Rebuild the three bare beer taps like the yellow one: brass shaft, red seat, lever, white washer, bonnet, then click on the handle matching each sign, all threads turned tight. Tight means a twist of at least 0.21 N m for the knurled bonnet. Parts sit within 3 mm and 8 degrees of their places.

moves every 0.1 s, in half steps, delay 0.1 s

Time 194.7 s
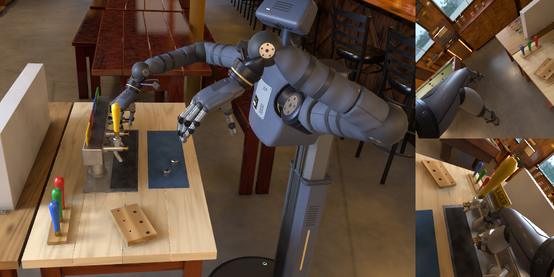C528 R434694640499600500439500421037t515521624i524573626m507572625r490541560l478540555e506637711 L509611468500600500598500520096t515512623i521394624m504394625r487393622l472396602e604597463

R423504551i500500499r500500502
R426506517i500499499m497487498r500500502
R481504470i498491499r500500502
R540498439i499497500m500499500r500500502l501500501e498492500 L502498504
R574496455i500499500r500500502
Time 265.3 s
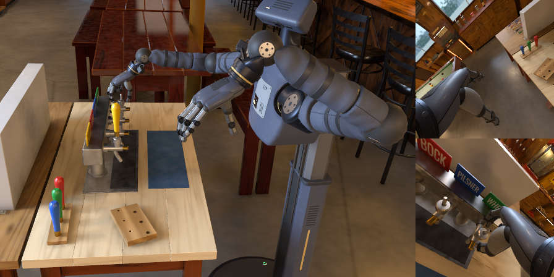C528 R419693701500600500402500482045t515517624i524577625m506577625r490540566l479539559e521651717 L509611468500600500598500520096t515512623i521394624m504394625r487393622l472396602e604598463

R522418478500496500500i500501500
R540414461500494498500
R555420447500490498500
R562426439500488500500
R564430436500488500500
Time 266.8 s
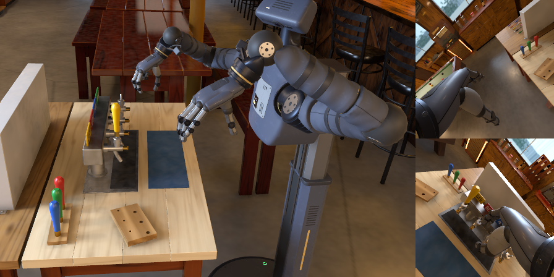C528 R456658644500600500410500456047t515516624i524578625m506577625r490540566l479539559e517645717 L509611468500600500598500520096t515512623i521394624m504394625r487393622l472396602e604598463

R532526394500488500500
R530528394500488500500
R527524406498490500500
R523518426498492500500
R514512455
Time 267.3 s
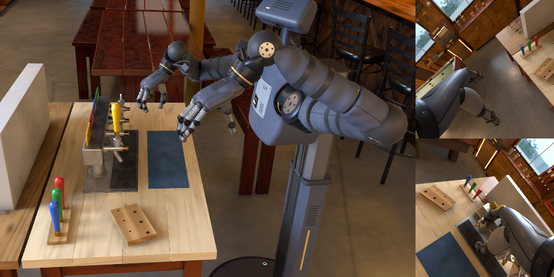C528 R463665617500600500415500447047t515516624i524578625m506577625r490540566l479539559e502656700 L509611468500600500598500520096t515512623i521394624m504394625r487393622l472396602e604598463

R508506481500498500500
hold
R500500502
hold
hold
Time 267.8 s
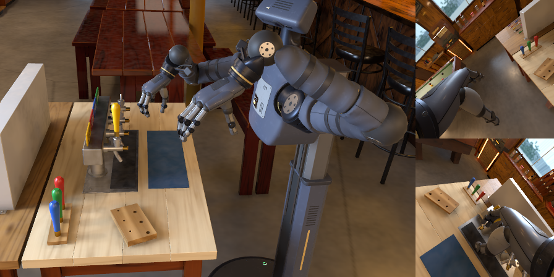C528 R465666613500600500416500446047t515516624i524578625m506577625r490540566l479539559e499658695 L509610468500600500598500520096t515512623i521394624m504394625r487393622l472396602e604598463

B500500501
B500500509
B500500524
R500498498 L502500498 B500500542
L505500494 B500500556
R503498494 B500500565
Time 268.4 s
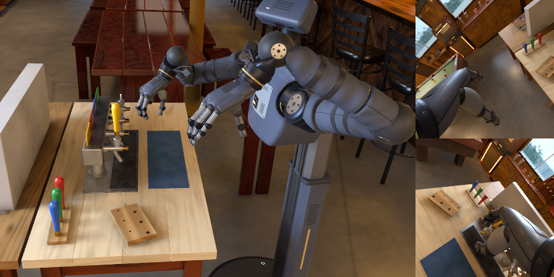C528 R463666606500600500420500441047t515516624i524578625m506577625r490540566l479539559e493658689 L517610464500600500597500526096t515512623i521394624m504394625r487393622l472396602e612598464

R502500496 L504500498 B500500569
B500500569
B500500565
B500500556
B500500542
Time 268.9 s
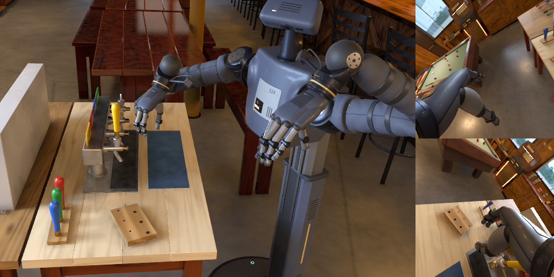C528 R465666575500600500436500423047t515516624i524578625m506577625r490540566l479539559e473658663 L552611451500600500587500549096t515512623i521394624m504394625r487393622l472396602e644598475

R500500502 L498500500 B500500525
hold
R497500506 L494498503
hold
hold
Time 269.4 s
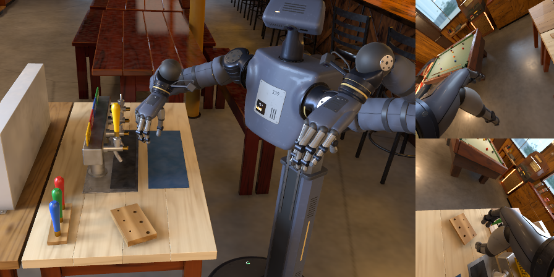C528 R468666565500600500443500418047t515516624i524578625m506577625r490540566l479539559e467658654 L565611448500600500583500556096t515512623i521394624m504394625r487393622l472396602e654598480

hold
hold
hold
L500500500
hold
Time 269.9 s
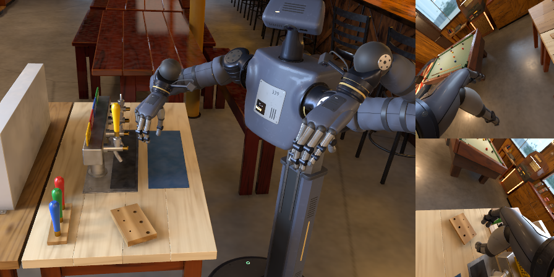C528 R468666565500600500443500418047t515516624i524578625m506577625r490540566l479539559e468658654 L564610448500600500583500556096t515512623i521394624m504394625r487393622l472396602e654598480

hold
hold
Re495484508
Re490462519
Re490452525
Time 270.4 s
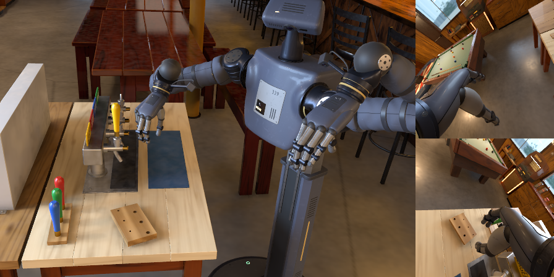C528 R468666565500600500443500418047t515516624i524578625m506577625r490540566l479539559e467657655 L564611448500600500583500556096t515512623i521394624m504394625r487393622l472396602e654598480

Re490448523
Re492450521
Re495460516
hold
hold
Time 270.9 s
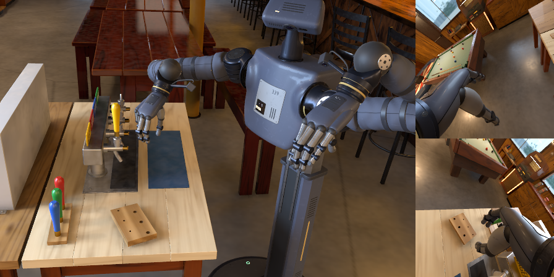C528 R468666565500600500443500418047t515516624i524578625m506577625r490540566l479539559e465644660 L564611448500600500583500556096t515512623i521394624m504394625r487393622l472396602e654598480

hold
R476510498500510500500
R452518496500522500500
R432526494500532500500
R420530493500536500500
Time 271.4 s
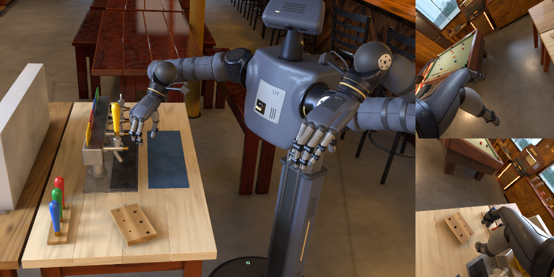C528 R461669565500600500435500424047t515516624i524578625m506577625r490540566l479539559e465645660 L564610448500600500583500556096t515512623i521394624m504394625r487393622l472396602e654598480

R416534492500538500500
R416534494500540500500
R416532494500540502500
R416530492500538502500
R416532492500538502500e493508465
